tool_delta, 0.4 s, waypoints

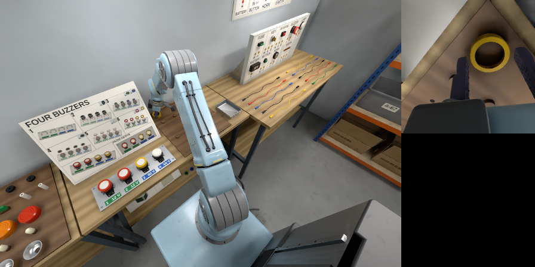R -253 629 655, -25 97 -3, -9 1 100, 54. Base. Camera 1466, 0 77 64, 100 0 0

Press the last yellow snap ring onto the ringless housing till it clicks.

R497503511500500500500 B500500500
